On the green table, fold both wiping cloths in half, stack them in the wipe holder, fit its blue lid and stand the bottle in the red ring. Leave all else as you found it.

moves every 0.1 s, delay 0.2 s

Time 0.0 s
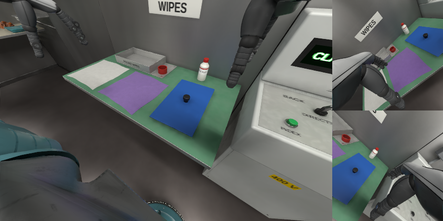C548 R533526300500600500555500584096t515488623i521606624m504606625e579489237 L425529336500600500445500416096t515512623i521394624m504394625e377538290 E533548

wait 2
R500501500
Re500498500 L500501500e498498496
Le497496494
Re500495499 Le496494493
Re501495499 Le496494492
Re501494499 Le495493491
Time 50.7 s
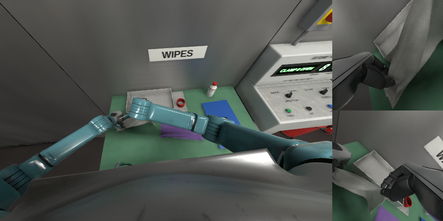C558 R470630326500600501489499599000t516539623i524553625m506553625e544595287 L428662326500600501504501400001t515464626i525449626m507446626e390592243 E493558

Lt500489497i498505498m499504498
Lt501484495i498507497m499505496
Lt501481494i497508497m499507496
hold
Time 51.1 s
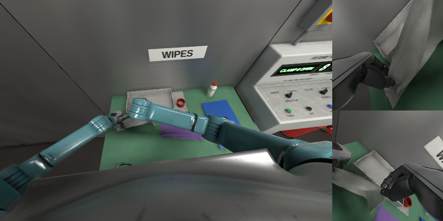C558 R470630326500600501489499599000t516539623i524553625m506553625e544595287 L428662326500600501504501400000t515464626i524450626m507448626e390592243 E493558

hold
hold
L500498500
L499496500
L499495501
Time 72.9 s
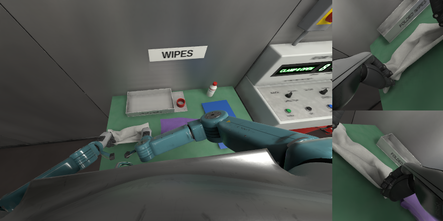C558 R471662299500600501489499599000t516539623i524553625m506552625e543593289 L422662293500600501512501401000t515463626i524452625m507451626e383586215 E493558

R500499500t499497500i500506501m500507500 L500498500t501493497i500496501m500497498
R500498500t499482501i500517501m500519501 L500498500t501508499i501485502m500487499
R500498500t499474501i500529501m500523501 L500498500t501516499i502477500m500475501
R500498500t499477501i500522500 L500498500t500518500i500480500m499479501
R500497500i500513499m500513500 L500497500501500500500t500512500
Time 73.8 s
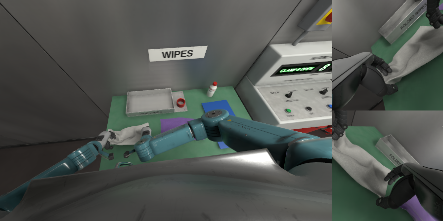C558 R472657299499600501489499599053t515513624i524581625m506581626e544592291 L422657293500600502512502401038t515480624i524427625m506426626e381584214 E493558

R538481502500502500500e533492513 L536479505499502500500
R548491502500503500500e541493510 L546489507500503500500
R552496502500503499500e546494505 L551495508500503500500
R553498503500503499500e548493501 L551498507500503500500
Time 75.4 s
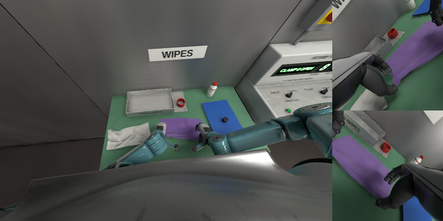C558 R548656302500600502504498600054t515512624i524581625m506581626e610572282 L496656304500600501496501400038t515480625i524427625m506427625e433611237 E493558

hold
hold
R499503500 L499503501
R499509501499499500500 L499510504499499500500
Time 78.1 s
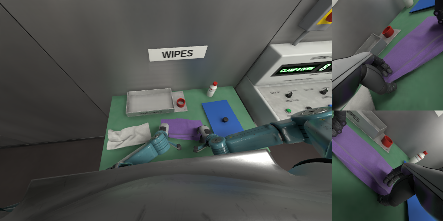C558 R549664302500600501504499600031t515523625i524569625m506570625e609575281 L497664306501600502497502400027t515473624i524431626m506431625e435611238 E493558

R500502495t502519495i499489498m500490498 Lt501490497m500506498
R500502494t501513496i499491498m500492498 L500502499t500500501i500502500m500501500
R500502495t500504499m500496499 L500502499t499505502i500499501m500499501
R500501496t499497502i500499501m500499501 Lt499507503i500498502m500498502
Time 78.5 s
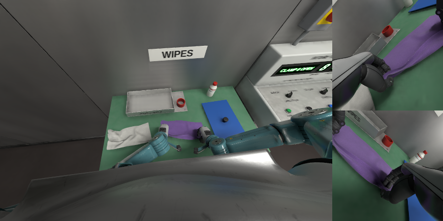C558 R549664301500600501504499600004t517542620i523560623m506562623e609576281 L496664305501600501497501400002t516457620i523440623m506440622e435611237 E493558

R500502497t499494503i500500501m500501502 L500503499t499506502
Rt499493503 Lt500505502
Li501498501
R500503499t499496501i501499501 Lt500503501
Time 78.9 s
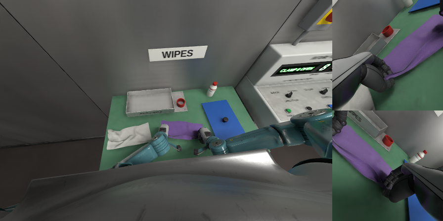C558 R549664300500600502504498600006t516540622i523560624m506560624e609576281 L497664305501600502497502400009t515464623i523440624m506439623e435611237 E493558

Rt500497501i501500501m500501501
Rt500497501 Lt500504501m500498501
R500503499t500502500i500499500m500499500 L500504500t500500501i500499501m500500501
R500503501t501507498i500497499m500497499 L500503501t500496499i500501500m500502500
R500502502t501510497i499495499m500496499 L500503503t501493498i500502500m500503500
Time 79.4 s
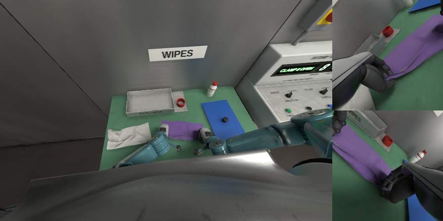C558 R549664300500600502504498600011t515534624i523559625m506560624e609576281 L497664305501600502497502400010t515464623i523441624m506439624e435611237 E493558

R500502503 L500503504t501492497i500503499m500504499
R500502503 L500502504i500502500
R500502503m500498500 L500502504t500496499
Rt500504499i500498500
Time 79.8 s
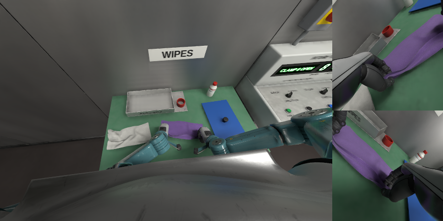C558 R549664301500600501504499600000t516541622i523555624m506557623e609575281 L497664306501600501497501400001t516460622i523445623m506443623e436611238 E493558

hold
Rt500505499 Lt500495499i500500501m500501501
Rt500506498i500498499m500498499 Lm500501500
hold
Lt500493498i500501500m500502500
Ri500498500
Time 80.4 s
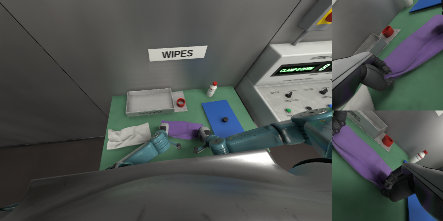C558 R549664302500600501504499600000t516540622i523554624m506556623e609575281 L497664307501600501497501400000t516460623i523446624m506444624e436611239 E493558

hold
Li500502500
R500501501 L499502501m500502499
R500500501 L499500501
R500497502 L500498501t501492498i500502499
R500495502 L500496501m500503499
R500491502 L500491503
R501486503m500498500 L500485504
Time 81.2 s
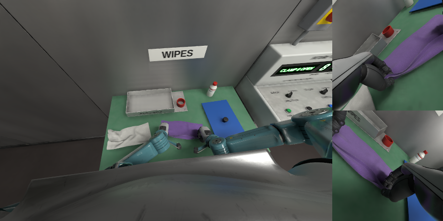C558 R549663302500600501504499600000t516540622i523554624m506556623e609575281 L496664307500600501497501400000t516460623i523445625m506445624e436611239 E493558

R501478506t501506498 L501478506t500493498
R500470509 L501471508i499504499
R500468509t501507498i500497499e509481503 L501468509500500501500
R500470508500499500500e508481503 L500469509
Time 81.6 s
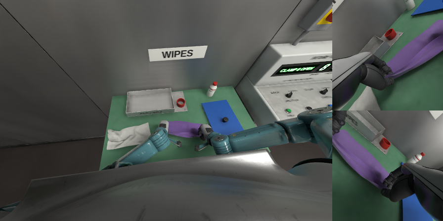C558 R549656304500600501504499600000t516540622i523554624m506555624e613570281 L497656309501600501497501400000t516459623i523445624m507444624e436611241 E493558

R500478506m500498499 L500478506t500492497
R500490503m500497499 L500490503
Rt500507498i499496499
L500500500
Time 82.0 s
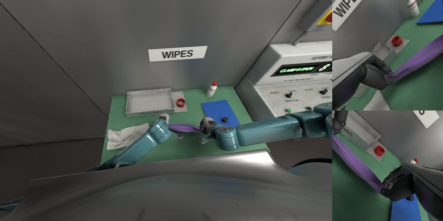C558 R549645306500600501503499600000t516541623i524554625m506555624e615565282 L497646312500600501497501400000t516459623i523445625m507444624e437610244 E493558

hold
hold
R494490507500499500500t500508498 L494490503500499500500
R487479516501497500500 L486479506500497500500
R480470522501495500500i499495498m499496498 L480470509501495500500e492498510
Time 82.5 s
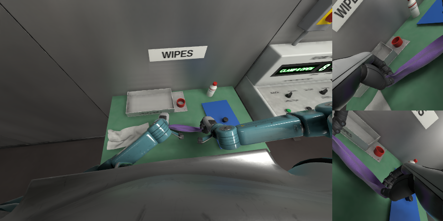C558 R549645307500600501503499600000t516541623i524554625m507555624e615565282 L497645312500600501497501400000t516459623i523445625m507444624e438610244 E493558

R477465525501495500500t500508497 L477465511502494500500
R475464528502495500500e488485522 L475464513502494500500
R474466530502495501500m500496499 L473466516502495500500
R472470532502496501500 L471471520502496500500
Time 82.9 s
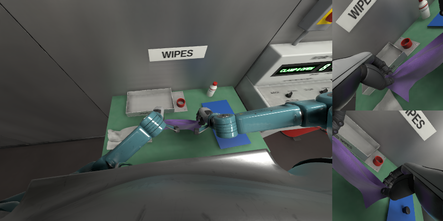C558 R541631317500600503496497600000t516541623i524555625m506555624e611559290 L488631316500600503504503400000t516458623i523445625m507444624e434608249 E493558

R470476535503496500500 L469476524502496501500
R468483537504497500500 L468483529503497501500e478489520
R466489538504499501500 L467490534504499501500m499504499e470486521
R466494539504500501500e466499522 L465495537504499501500e473487516
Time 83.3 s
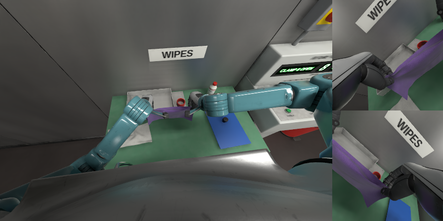C558 R528619331499600506490494599000t516541623i524554625m506555625e601556300 L475619326499600506510506401000t516458623i523445625m507444624e428605256 E493558

R466498539505500500500e465500519 L466498539504499500500e479489511
R466500539505499501500e464502516 L467499539505500500500m500504498
R467500540505500501500e464502514 L467500539505500500500
R469500541505500501500 L468501541505500501500
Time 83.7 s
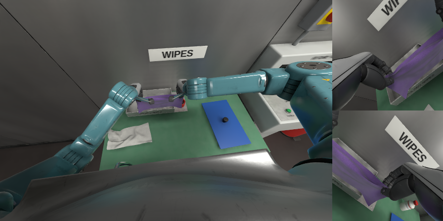C558 R515617346499599511489489599000t516541623i524554625m506555625e590556306 L462617340498599511511511401000t516458623i523445625m506445625e420601261 E493558

R471502543506500501500 L470502543505500501500
R476504545507500501500 L475503545506500501500
R482506546507500501500 L481505546507500500500
R489510546507500501500e471505502 L489510545507500500500
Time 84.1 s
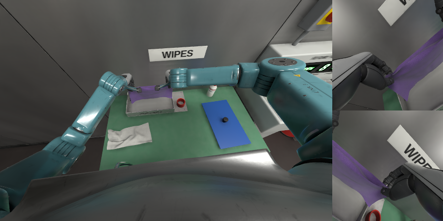C558 R501617364498598518489482598000t516541623i524554625m506555625e574557311 L448617358497598518511518402000t516458623i523445625m506445624e415596266 E493558

R494515541507500501500 L494516540507501501500
R498524525 L498525524
R501533506 L501532506
R502535492500500500500 L503534492500500500500
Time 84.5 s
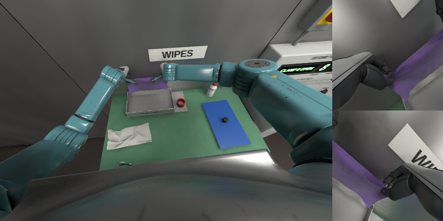C558 R495622385497596527490472596000t516541623i524554625m506555625e559561312 L442623378497596527511527404000t516458623i523445625m506445624e419591274 E493558

R503533484497500500500 L504533484497500500500
R503530478494500499500e503510495 L503530478494500499500
R504527475492500499500e504507497 L503527475492500499500
R503525475491500499500 L503524474491500499500
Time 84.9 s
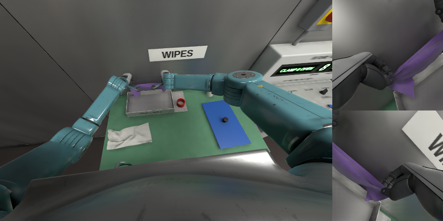C558 R495635382497597526490474596000t516541623i524554625m506555625e557568310 L443635376497597526511526404000t516458623i523445625m506445624e421594272 E493558

R503524475491500499500 L503523475491500499500
R502522477492499499500 L502522478492500499500
R502521480493500499500 L502522480493500499500
R502521481493500499500 L502521482493500499500
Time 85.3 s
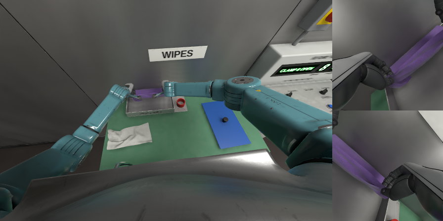C558 R497647370498599512489488599000t516541623i524554625m506555625e559572307 L444647363499599512511512401000t516458623i523445625m506445624e420598265 E493558

R502521483494500499500 L502521482493500500500
R502520484495500500500 L502520484495500500500
R501517486495500500500e498505497 L502518486496500499500
R501510492e498501499 L501511492
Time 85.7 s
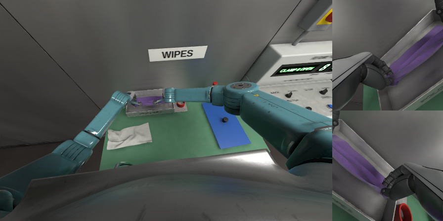C558 R498655362500600504489496599000t516541623i524554625m506555625e559575306 L445655356499600503511504401000t516458623i523445625m506445624e420600263 E493558

R500503498e499500500 L500503498499500500500
hold
L500500500
hold
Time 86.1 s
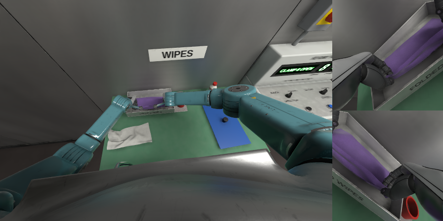C558 R498660358500600500489500599000t516541623i524554625m506555625e559576305 L445660352500600500511500401000t516458623i523445625m506445624e421601261 E493558

R500500498t500502498i499500499m500501499 L500500498t500499499i500500499m500499499
R500500496t499491500i500509500m500509500 L500500496t500510501i501491501m500491501
R500501495t499483502i500514501m500515501 L500500495t500517502i501486501m500486501
R500500495t499483502i500515501m500514501 L500499495t500517502i500487501m500487501
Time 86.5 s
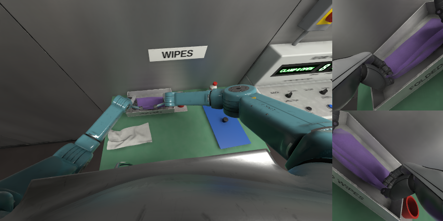C558 R498660358500600500489500599000t516541623i524555625m506555624e559576305 L445660352500600500511500401000t516459623i523444625m506444624e421601261 E493558

R500497497501499499500i500509501 L500496497i500492500
R500492498 L500492499
R500482499500500500500i500501500 L500482500t499504500
R499471499t500496500 L499471499500499500500t499504500
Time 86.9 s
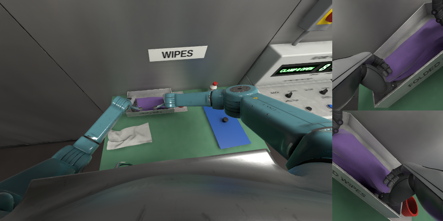C558 R498658356501600501488500599029t515526624i524570626m506570625e561576305 L445658350500600500511500401029t516474625i524430625m506430625e419602259 E493558

R493466490500498500500t500498500e510483509 L494465488501498500500
R487468477500497500500e508485507 L487468474501497500500t500501500
R481479464500496500500t500501500e502494503 L482480460500496500500t500499500
R479491456500496500500t500501500e496503499 L480491452500495500500t500499500
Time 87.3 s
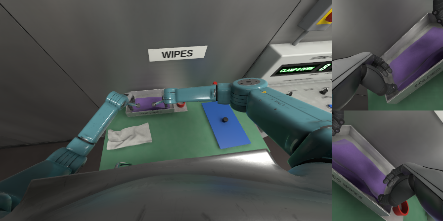C558 R495645351500600501486499599033t515523624i524571626m506571625e565570308 L443645345500600501514501401033t515477625i524430625m506430625e414602254 E493558

R478499453500496500500e490509497 L479499449500496500500
R478502453500497500500e486511495 L479502450500497500500
R478506453500498500500e481514493 L479507449
R478509454 L479510449
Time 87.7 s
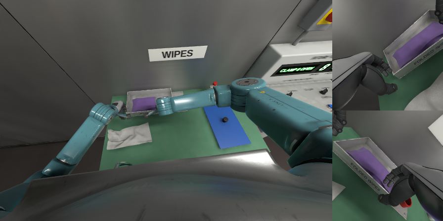C558 R486643332500600501481499598032t515523624i524571626m506571625e562573307 L434643324500600502519502402032t515477625i524430625m506430625e403603235 E493558

R479514454 L480514451
R479517455 L480517453
R480520457e474519483 L481520454
R482520460e474517482 L483520456
